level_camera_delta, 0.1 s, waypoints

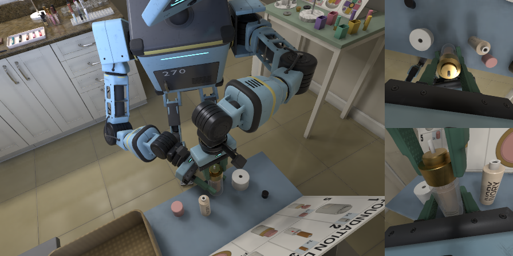R 6 662 366, 78 29 -56, -58 -1 -81, 46. L 1 595 369, 0 100 -1, -88 -1 -48, 45. Base. Camera 708, -8 74 67, 99 11 0

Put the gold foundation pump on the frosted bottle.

R500500500499499500490 L501505500500511500490 B500500500
